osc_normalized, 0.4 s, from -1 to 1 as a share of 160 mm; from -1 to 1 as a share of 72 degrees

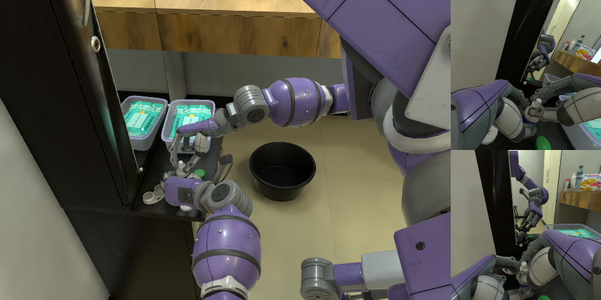R 507 -249 69, 30 53 -80, 94 -32 13, 11, tips 17 33 124, 23 59 125, 7 59 125, -10 41 57. L 506 -241 32, 17 -80 -57, -98 -20 0, 23, tips 18 -27 124, 25 -66 125, 7 -65 125, -10 -43 56. Camera 314 318 661, 11 -73 -68, -99 -13 -2

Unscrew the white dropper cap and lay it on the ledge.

[0.005, -0.010, 0.002, -0.008, 0.007, 0.122, 1.00, 0.000, 0.038, -0.025, 0.000, -0.015, -0.002, 0.003, -0.010, -0.009, -0.006, 0.007, -0.006, 0.000, 0.000, 0.000, 0.000, 0.000, 0.000, 0.82, 0.000, 0.000, 0.000, 0.000, 0.000, 0.000, 0.000, 0.000, 0.000, 0.000, 0.000, 0.000]
